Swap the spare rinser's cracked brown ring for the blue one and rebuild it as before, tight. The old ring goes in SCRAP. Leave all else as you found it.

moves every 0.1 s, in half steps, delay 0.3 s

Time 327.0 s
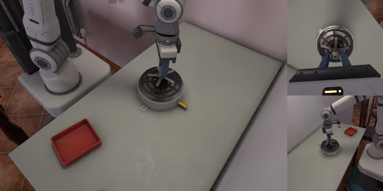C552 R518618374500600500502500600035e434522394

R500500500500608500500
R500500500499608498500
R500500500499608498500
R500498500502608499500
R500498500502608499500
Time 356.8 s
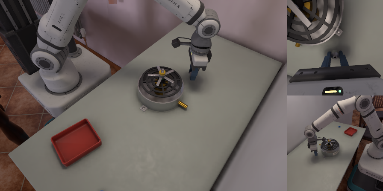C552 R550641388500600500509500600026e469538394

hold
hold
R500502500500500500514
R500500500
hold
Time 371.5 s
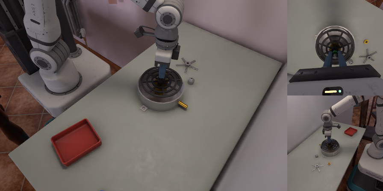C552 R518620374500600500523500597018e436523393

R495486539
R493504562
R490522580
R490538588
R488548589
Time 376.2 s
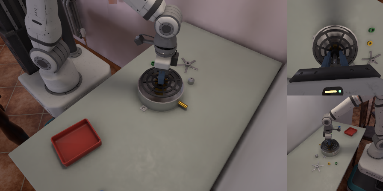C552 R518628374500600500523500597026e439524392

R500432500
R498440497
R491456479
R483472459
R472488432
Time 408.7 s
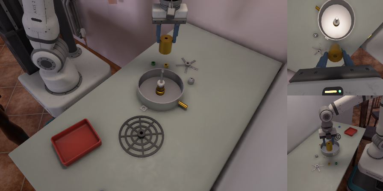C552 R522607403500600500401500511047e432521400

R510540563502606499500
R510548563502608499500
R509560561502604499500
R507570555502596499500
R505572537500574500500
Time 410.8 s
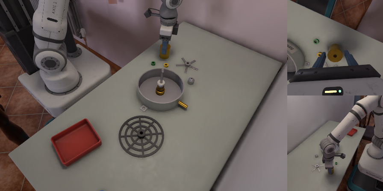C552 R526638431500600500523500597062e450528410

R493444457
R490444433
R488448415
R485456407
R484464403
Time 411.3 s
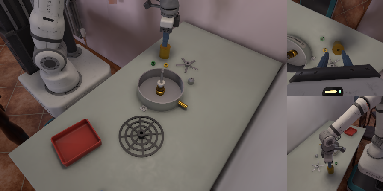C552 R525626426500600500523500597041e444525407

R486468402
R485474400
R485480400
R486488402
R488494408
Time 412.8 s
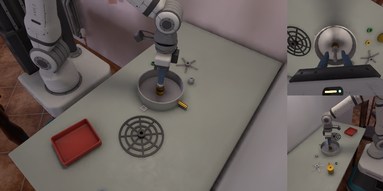C552 R518627374500600500523500597041e438523393

hold
hold
hold
hold
R500500500500500500491
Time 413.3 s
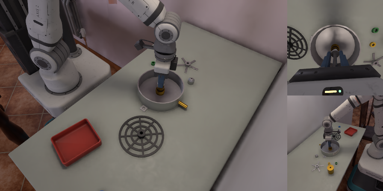C552 R518634374500600500523500597026e441524392

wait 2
R500480500
R500460500
R498442501
R498434501
R500430500
R498432501
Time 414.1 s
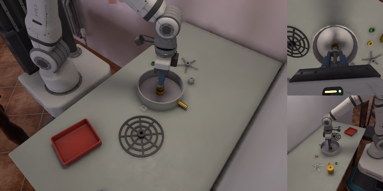C552 R518628374500600500523500597025e439524392

R494446506
R486466519
R473494539
R460520559
R452540569
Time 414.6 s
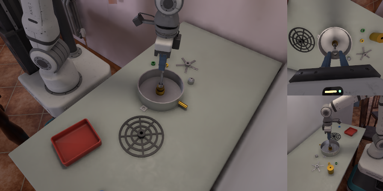C552 R517611375500600500523500597025e432522394

R449554572
R452566569
R458574563
R464584552
R471588540
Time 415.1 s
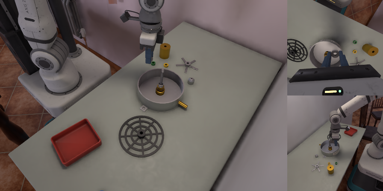C552 R506618390500600500523500597025e422520398

R483582525
R492570513
R498548504
R500528500500500500516
R500512500
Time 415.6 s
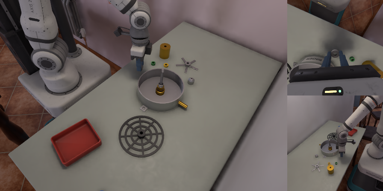C552 R497643403500600500523500597025e427521400

hold
hold
hold
hold
R500482500500500500493
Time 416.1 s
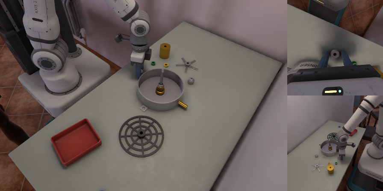C552 R497648403500600500523500597041e433522400

R501462497
R503436493
R507420486
R518412472
R529414460500500500500
R538422449
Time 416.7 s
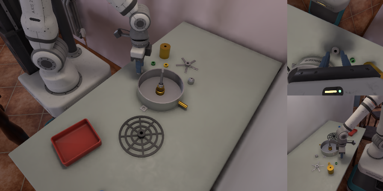C552 R497642403500600500523500597035e427521400

R542430439
R546442432
R548454428
R547472433
R541490442
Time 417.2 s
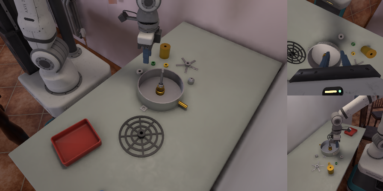C552 R506618391500600500523500597034e422520398

R527510461
R515530479
R506552494
R502568499
R500574500
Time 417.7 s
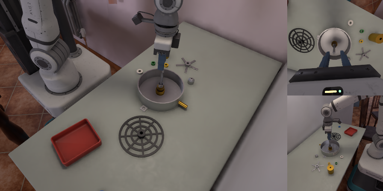C552 R517612375500600500523500597034e432522394

R500572500
R500558500
R500540500500500500481
R500520500
R498510501
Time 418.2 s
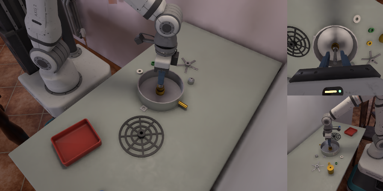C552 R518630374500600500523500597034e440524392

hold
hold
hold
R500500500500500500493
R500500500500500500504
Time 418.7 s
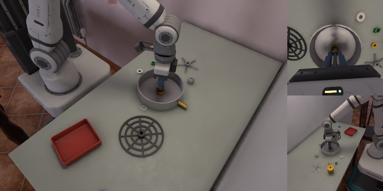C552 R518636374500600500523500597020e442525392

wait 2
R500482500
R500462500
R500444500
R500434500
R498430501
R500430500
R500436500
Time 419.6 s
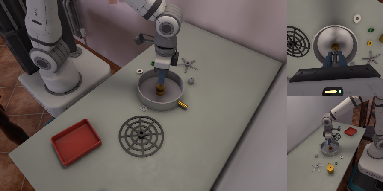C552 R518627374500600500523500597020e439523393

R503444498
R520466487
R541490475
R561514462
R575530454
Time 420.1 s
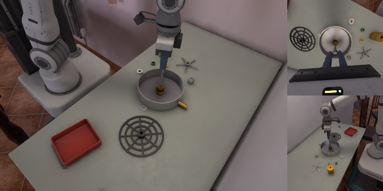C552 R518609373500600500523500597020e432522394

R578546451
R577556453
R571562456
R565570460
R555580467
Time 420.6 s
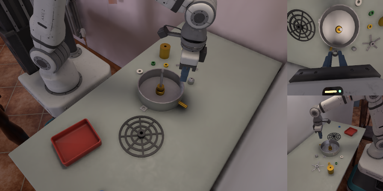C552 R537617363499600500523500597020e449528388

R545586473
R527580483
R512568492
R502544499
R500526500500500500514
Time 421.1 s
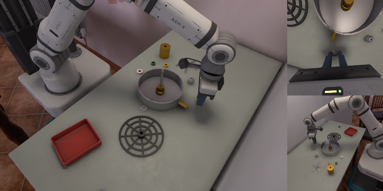C552 R552638353499600500523500597020e469541380

R500510500
hold
hold
hold
hold
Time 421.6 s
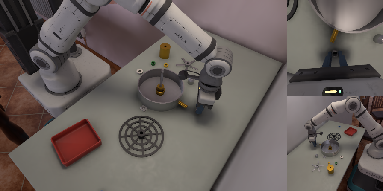C552 R553646353500600500523500597026e474545378

hold
R500500500
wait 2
R498482501500500500506
R497460502
R487434509502500506500
R470416517503500515500
R454414528505500523500
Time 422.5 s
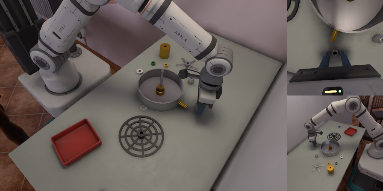C552 R552644353500600500523500597034e473544378

R437418536507500526500
R426426544507500529500
R419434548507500529500
R415444553507500529500
R414454551506500527500
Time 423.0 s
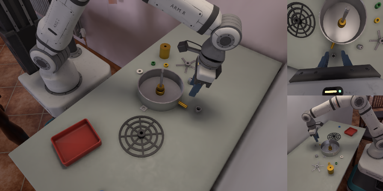C552 R541623360483598504523500597040e467538382

R425472546504500521500
R442494535504500514500
R465522520504500509500
R487546509
R499566503
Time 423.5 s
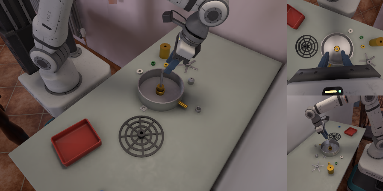C552 R521611372463592508523500597040e456531388

R500574500
R500580500
R500578500
R500562500
R500542500500500500479
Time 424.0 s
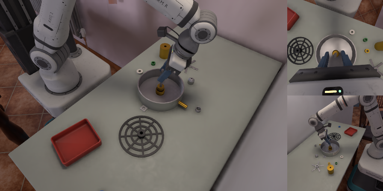C552 R517626374459591510523500597040e458532388

R500524500
R500510500
hold
hold
hold
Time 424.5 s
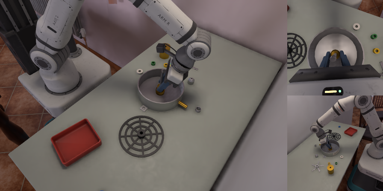C552 R517639374459590510523500597028e464536386

R500500500500500500492
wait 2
R500482500
R500462500
R498444501
R498434501
R500428500
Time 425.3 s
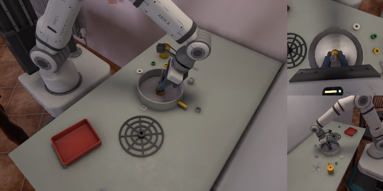C552 R517638374459590510523500597024e464535386

R500428500
R497432499
R500436500
R511452498
R527472497
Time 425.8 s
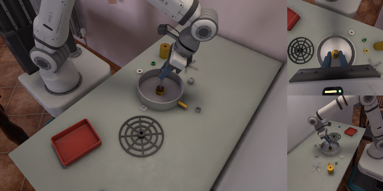C552 R517620374459591510523500597024e457531388

R552500495
R572524494
R583546491
R583558491
R576568491
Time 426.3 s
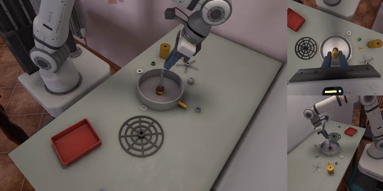C552 R523610374459591510523500597024e459533388

R571576492
R559584492
R544588495
R527582497
R512566500
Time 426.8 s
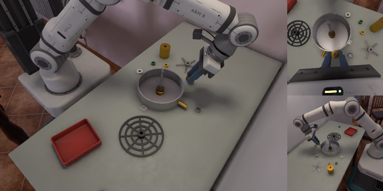C552 R542624372458590510523500597024e480549384

R503544501
R500526500499500498516
R499512498
hold
hold
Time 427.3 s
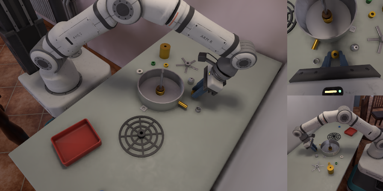C552 R551646371459590510523500597024e489560382

hold
hold
R498480501500500500503
R498458501
R489432502
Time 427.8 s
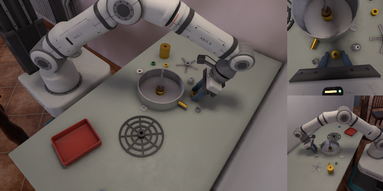C552 R551647371459591509523500597040e490560382

R476416504
R456408505
R439414506
R428422506
R420430509
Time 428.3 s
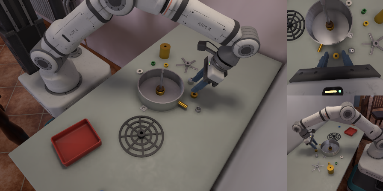C552 R547631371459591509523500597043e485554383

R414442511
R414456511
R429478508
R448502505
R475532502
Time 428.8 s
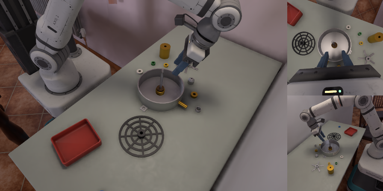C552 R526613373460591509523500597043e464536387

R493554500
R500570500
R500578500
R500580500
R502578499
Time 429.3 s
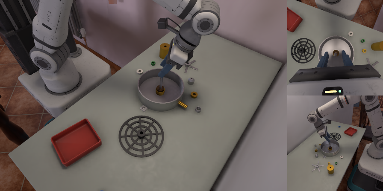C552 R517619374459591509523500597043e456531388

R500562500
R500544500500500500479
R500524500
hold
R500500500
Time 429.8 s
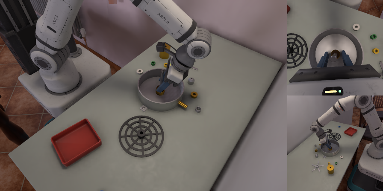C552 R517639374459591510523500597043e464535387

hold
hold
hold
R500500500500500500492
hold
hold
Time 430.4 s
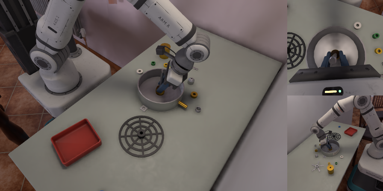C552 R517641374459591510523500597027e465536386

R500482500
R500462500
R498444501
R498434501
R500428500
R500428500
R500430500
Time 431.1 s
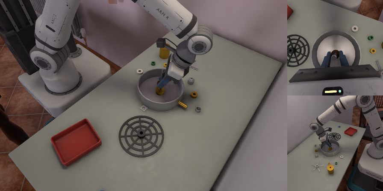C552 R517632374459591509523500597027e462534387

R497434499
R492444495
R482460488500502500500
R461474473
R440486456
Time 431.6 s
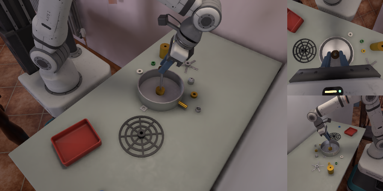C552 R516613374459591510523500597027e455530389

R425494444
R417500439
R415504439
R415506439
R415510439
